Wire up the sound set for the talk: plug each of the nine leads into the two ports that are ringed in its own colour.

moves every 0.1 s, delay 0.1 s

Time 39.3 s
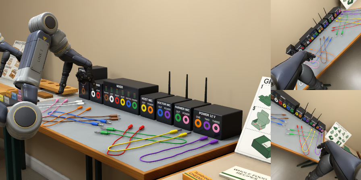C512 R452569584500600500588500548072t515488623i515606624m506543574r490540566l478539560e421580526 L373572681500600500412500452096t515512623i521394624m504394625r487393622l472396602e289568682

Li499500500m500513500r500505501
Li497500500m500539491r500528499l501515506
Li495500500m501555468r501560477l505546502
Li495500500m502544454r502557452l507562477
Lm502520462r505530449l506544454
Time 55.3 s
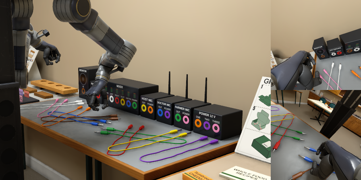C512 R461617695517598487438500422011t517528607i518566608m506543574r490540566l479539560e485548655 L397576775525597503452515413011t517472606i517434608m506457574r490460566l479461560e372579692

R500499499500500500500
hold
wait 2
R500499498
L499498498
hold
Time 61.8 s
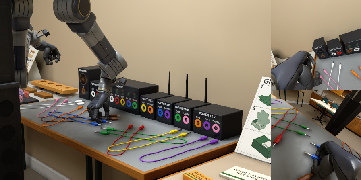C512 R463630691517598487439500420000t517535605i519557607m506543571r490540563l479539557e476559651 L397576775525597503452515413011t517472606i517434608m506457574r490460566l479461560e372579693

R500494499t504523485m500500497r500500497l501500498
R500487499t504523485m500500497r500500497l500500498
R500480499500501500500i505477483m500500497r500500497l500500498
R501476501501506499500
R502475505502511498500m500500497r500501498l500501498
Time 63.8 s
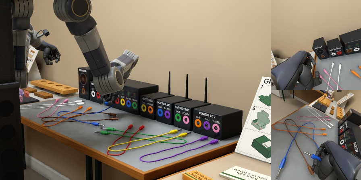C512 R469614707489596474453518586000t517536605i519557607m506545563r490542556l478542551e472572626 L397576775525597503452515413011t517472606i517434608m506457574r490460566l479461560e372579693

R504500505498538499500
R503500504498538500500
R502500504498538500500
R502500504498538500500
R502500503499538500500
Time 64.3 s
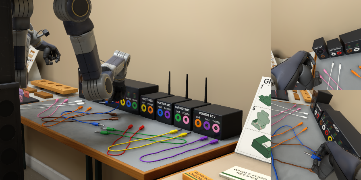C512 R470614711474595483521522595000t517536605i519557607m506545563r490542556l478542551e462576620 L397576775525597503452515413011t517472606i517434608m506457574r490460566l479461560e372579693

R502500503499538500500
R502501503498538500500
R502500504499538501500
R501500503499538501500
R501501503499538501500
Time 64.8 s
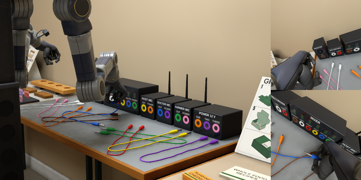C512 R471614714468595503578525558000t517536605i519557607m506545563r490542556l478542551e458577620 L397576775525597503452515413011t517472606i517434608m506457574r490460566l479461560e372579693

R502501504499538501500
R501500504499538501500
R501500504500538501500
R501500504500538502500e506493523
R501500503500538502500
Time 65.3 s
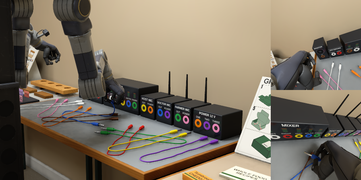C512 R472615717475594523596527493000t517536605i519557607m506545563r490542556l478542551e459575630 L397576775525597503452515413011t517472606i517434608m506457574r490460566l479461560e372579693

R501500504500538501500
R501500504500538501500
R501500504501535501500
R501500504501530501500
R501500502501522501500
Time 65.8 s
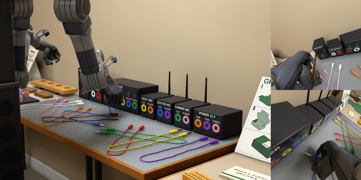C512 R474615720493594534571529435000t517536605i519557607m506545563r490542556l478542551e458570643 L397576775525597503452515413011t517472606i517434608m506457574r490460566l479461560e372579693

R500499501501515501500
R500499499500508500500
R500500499
R500500499
hold
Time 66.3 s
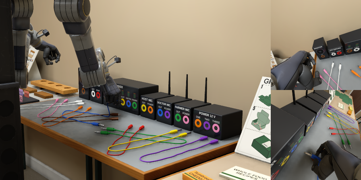C512 R474615721498594535561529426000t517536605i519557607m506545563r490542556l478542551e458568646 L397576775525597503452515413011t517472606i517434608m506457574r490460566l479461560e372579692

hold
R502501501
R504504503500501501500
R507508506500502501500
R510511509500502501500
R510510510500502501500
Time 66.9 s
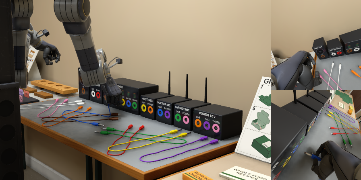C512 R476618723497594535559530425000t517536605i519557607m506545563r490542556l478542551e458566649 L397576775525597503452515413011t517472606i517434608m506457574r490460566l479461560e372579693

R509506508500502501500
R506503505
R504501503500500500500
R504499503
R505499503
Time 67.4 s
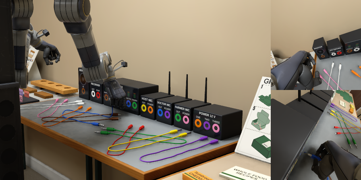C512 R480621727497594535557530424000t517536605i519557607m506545563r490542556l478542551e460563654 L397576775525597503452515413011t517472606i517434608m506457574r490460566l479461560e372579692

R505499503
R505499503
hold
hold
R500500499
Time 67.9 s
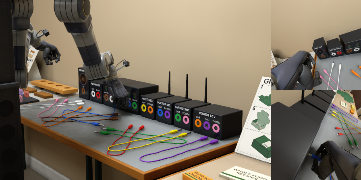C512 R482621729497594535557530424000t517536605i519557607m506545563r490542556l478542551e460562655 L397576775525597503452515413011t517472606i517434608m506457574r490460566l479461560e372579692

hold
hold
R503499501
R506499504500502500500
R507499506499505501500
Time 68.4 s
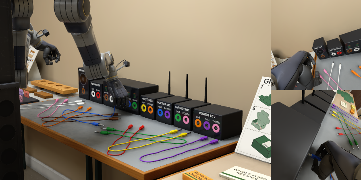C512 R483621730497594535557530423000t517536605i519557607m506545563r490542556l478542551e460561657 L397576775525597503452515413011t517472606i517434608m506457574r490460566l479461560e372579693

R506498506499507502500
R506498506499508502500
R506498507499508502500
R507497508499508502500
R508497509499508502500t505522486r500501500
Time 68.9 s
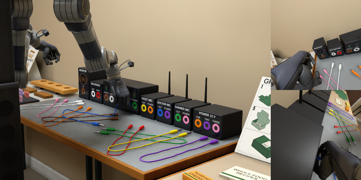C512 R485621732498595532545529416000t514537604i518558607m506545563r490542556l478542551e461553664 L397576775525597503452515413011t517472606i517434608m506457574r490460566l479461560e372579693

R510497510500506501500
R511497511501504500500
R509497510
R507497508
R506496507501499500500
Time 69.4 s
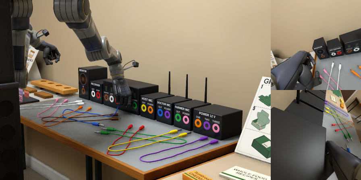C512 R488621734499595530537528411000t512538604i518558607m506545563r490543556l478542551e461544671 L397576775525597503452515413011t517472606i517434608m506457574r490460566l479461560e372579693

hold
hold
hold
R506496507
R507496508
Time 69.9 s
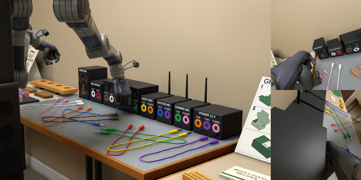C512 R488621734499595530537528411000t511538604i518558607m506545563r490543556l478542551e461543672 L397576774525597503452515413011t517472606i517434608m506457574r490460566l479461560e372579693

hold
hold
hold
R503498503501499500500
R500499500t508515491i504481488
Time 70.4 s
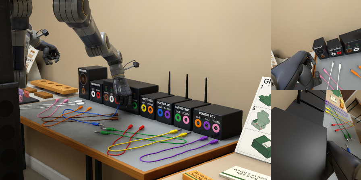C512 R488621734499595530537528411000t510538603i518558608m506545563r490543556l478542551e461544671 L397576774525597503452515413011t517472606i517434608m506457574r490460566l479461560e372579693

R500499500500500501500t502506498i501492497
Rt499500500i499500500
Rt499498500i500501500
Rt500496501i500502499
Rt500495501i500502499
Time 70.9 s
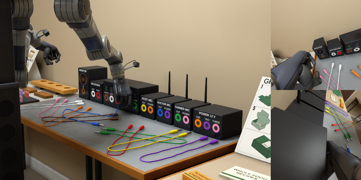C512 R488621734498595530536529411002t510536603i518561608m506545563r490543556l478542551e461545670 L397576775525597503452515413011t517472606i517434608m506457574r490460566l479461560e372579693

R500499499t504494501i500504499m500499505r500499502l501499504
Rt507494502m500499506r500498506l500499503
Rt508493502i499504500m500500506r500499504l501498506
R500496498t507495502i499502501m500500506l500500503
R499491497t506496501m500499505r500500502l500500503
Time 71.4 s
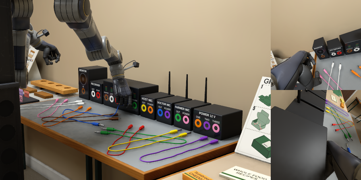C512 R487621734498595530537529411012t516528606i517566607m506544570r490541561l478540556e461546670 L397576775525597503452515413011t517472606i517434608m506457574r490460566l479461560e372579693

R496484495l500500502
R492479491r500500502
R486476482m500500501r500500502
R482477475499501499500t498502500r500500502l501500501
R486484478t497503500r500500502
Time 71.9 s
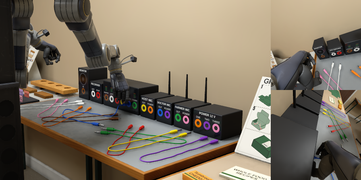C512 R483612729499595530537529411015t521524607i517567608m506543574r490541564l478540558e460557661 L397576775525597503452515413011t517472606i517434608m506457574r490460566l479461560e372579692

R492491484t497503500
R496495488499501500500r500499501
R497497489r500499501
R496496489
R496496489500501500500
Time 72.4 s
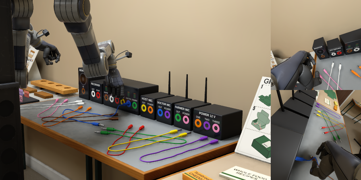C512 R479608722500596529536527411012t518528607i517567608m506543574r490540566l479540559e459562655 L397576775525597503452515413011t517472606i517434608m506457574r490460566l479461560e372579693

R496496489
R495495491
R494493495501500499500e482504499
R495495493500500499500e462505500
R496498484498501499500e458506497
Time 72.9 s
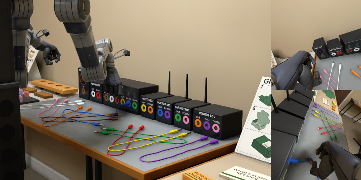C512 R476605718501595530535528411012t518528607i517567608m506543574r490540566l479540559e451565653 L397576775525597503452515413011t517472606i517434608m506457574r490460566l479461560e372579692

R495497477498502499500e462506493
R495495474498503498500e462504491
R495494473498503498500e463501491
R495495473498502499500e466500491
R496494467498505498500e466499489
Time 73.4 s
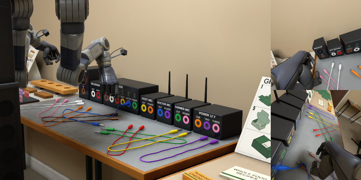C512 R474603706504596527532524409012t518528607i517567608m506543574r490540566l479540559e431567648 L397576775525597503452515413011t517472606i517434608m506457574r490460566l479461560e372579693

R499493454496509497500e463497485
R505493444495513497500e465495485
R513496441494518496500e474494491
R519501442493523496500e480491500
R520508444493525497500e482486509
